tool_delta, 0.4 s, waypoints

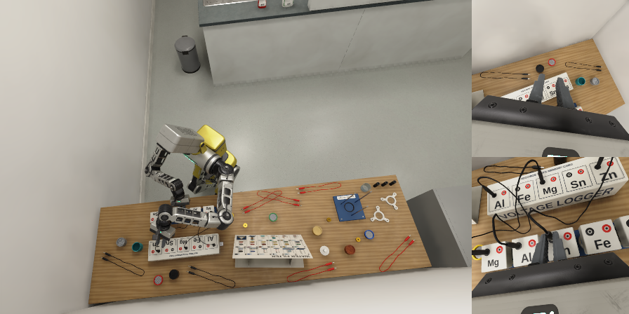R -411 1555 335, 6 77 -64, -100 -1 -10, 11. L -438 1281 128, -28 78 -56, -89 0 45, 23. Base. Camera 2467, -5 91 42, 100 5 0

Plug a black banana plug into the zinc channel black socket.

R494500507501500501489 L500500501 B499500500
